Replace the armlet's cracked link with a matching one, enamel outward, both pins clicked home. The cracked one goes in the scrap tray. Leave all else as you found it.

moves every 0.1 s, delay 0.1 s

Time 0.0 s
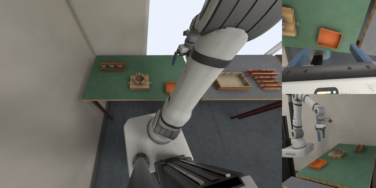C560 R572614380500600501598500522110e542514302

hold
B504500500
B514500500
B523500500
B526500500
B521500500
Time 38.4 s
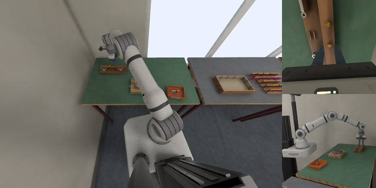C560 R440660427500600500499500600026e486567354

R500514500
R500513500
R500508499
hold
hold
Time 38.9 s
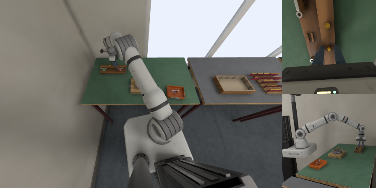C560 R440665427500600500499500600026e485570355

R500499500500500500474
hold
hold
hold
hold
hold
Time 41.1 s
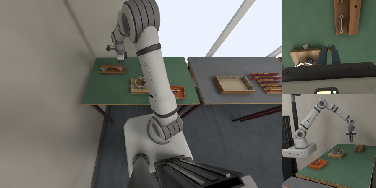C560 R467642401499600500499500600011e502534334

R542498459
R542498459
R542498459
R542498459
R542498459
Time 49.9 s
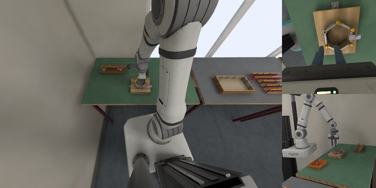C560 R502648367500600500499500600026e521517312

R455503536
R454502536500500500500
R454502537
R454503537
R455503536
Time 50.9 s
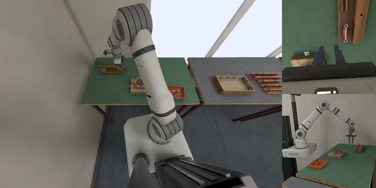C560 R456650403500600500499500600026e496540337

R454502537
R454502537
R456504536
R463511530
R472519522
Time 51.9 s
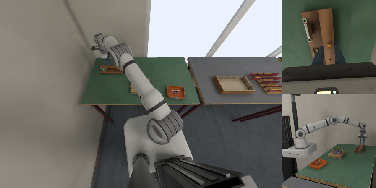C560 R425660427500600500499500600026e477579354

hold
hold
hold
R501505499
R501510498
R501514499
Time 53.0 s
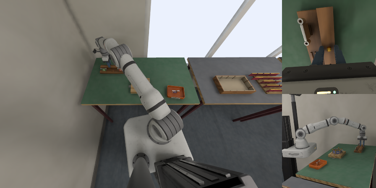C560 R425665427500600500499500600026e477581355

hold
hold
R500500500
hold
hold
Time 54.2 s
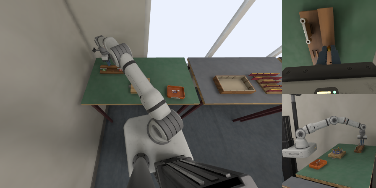C560 R425662427500600500499500600011e478579354

R512456489
R523462479
R533475469
R541488462
R543495459
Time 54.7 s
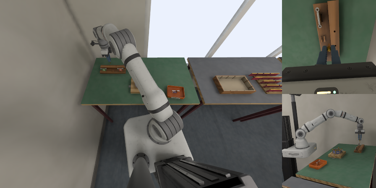C560 R433644419500600500499500600011e484558347

R544498458
R544499458
R545498458
R545498458
R544498458
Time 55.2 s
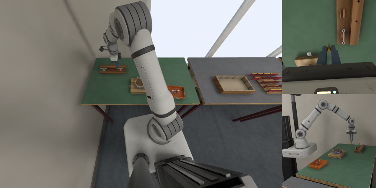C560 R456642399499600501499499600011e498535332

R544499459
R544498459
R543498459
R543498459
R542499461
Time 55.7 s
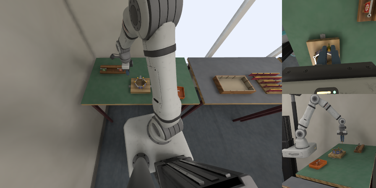C560 R478642378499600500499500600011e511521317

R536503466
R528507474
R516512485
R507514494
R501511498
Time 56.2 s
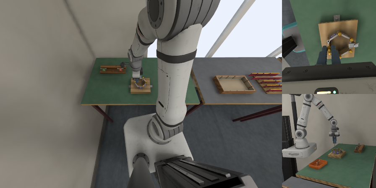C560 R494644363500600500499500600011e520516307

R500504500
hold
hold
R500504500
R500509499
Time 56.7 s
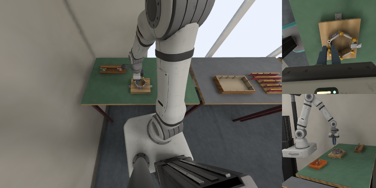C560 R495647363500600500499500600011e519517309

R500513499
R500514500
R500516500
R500517500
R500511500
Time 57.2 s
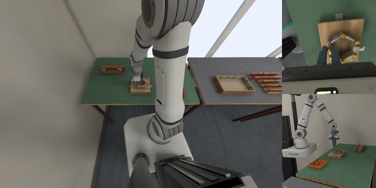C560 R495653363500600500499500600011e517519314

hold
R500502499
hold
R500502499500500500510
R500502499500500500507
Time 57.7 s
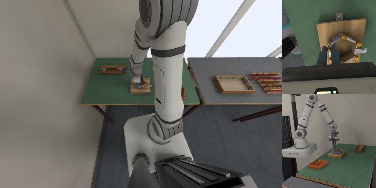C560 R495656363500600500499500600010e516520316

hold
hold
hold
R500496500
R500492501
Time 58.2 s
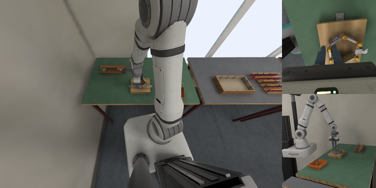C560 R495656363500600500499500600017e516520316

R500490501
R500491500
R500495500
hold
hold
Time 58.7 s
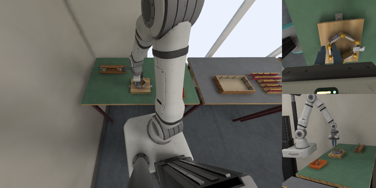C560 R495652363500600500499500600017e517518313

R500500500500500500483
hold
hold
hold
hold
hold
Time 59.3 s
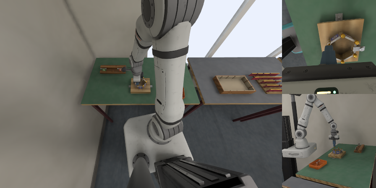C560 R495652363500600500499500600000e517518313

R500503500
R500510500
R500516500
R500519499
R501521500
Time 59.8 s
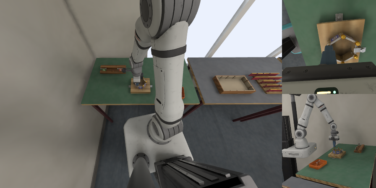C560 R495655364500600501499499600000e516519315

R501514500
R500500500500500500510
R500500500500500500505
hold
hold
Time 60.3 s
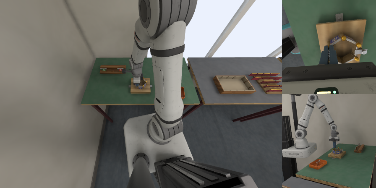C560 R495656363500600501499499600006e516520316

hold
R500499501
R500498500500500500521
R500498500
hold
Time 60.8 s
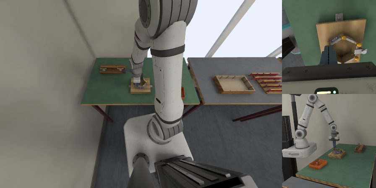C560 R495656363500600501499499600003e516520316

hold
hold
hold
R500501500
R500505500
R500510500
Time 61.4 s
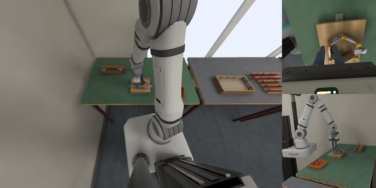C560 R495656363500600501499499600021e516520316

R500508500
hold
hold
R500500499500500500479
hold
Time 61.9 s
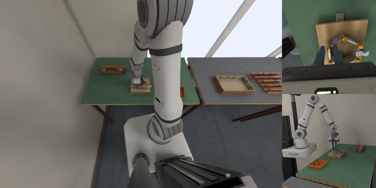C560 R495659363500600501499499600021e515521318

R500500500
hold
hold
hold
R500499500
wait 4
R500498500
hold
hold
R500498500500500500516
hold
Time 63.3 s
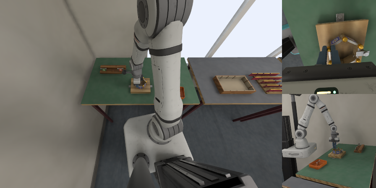C560 R495659363500600501499499600011e515521318

hold
hold
hold
hold
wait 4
R500495500
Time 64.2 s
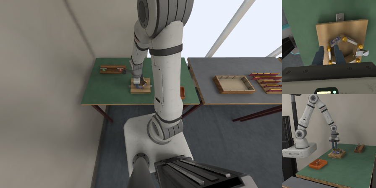C560 R495658363500600501499499600027e515521318

R501487499
R502475498
R505466495500500500514
R510463490
R514467485499500500500
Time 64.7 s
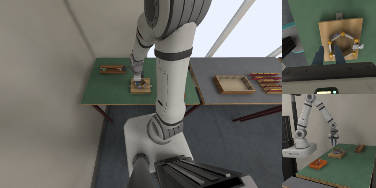C560 R496648362500600501499499600027e518517310

R513476486
R510486491
R505494496
hold
hold
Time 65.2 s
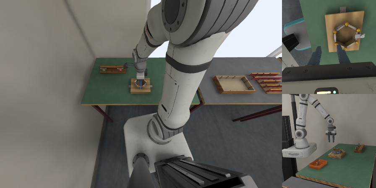C560 R501639357500600500499500600041e525513297

hold
hold
hold
hold
hold
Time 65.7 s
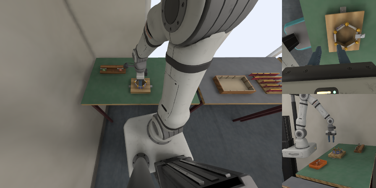C560 R501639357500600500499500600041e525513297

hold
hold
hold
hold
hold
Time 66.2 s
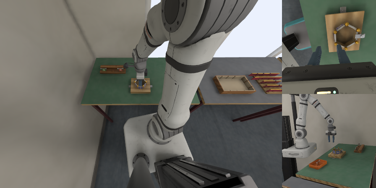C560 R501639357500600500499500600041e525513297

done
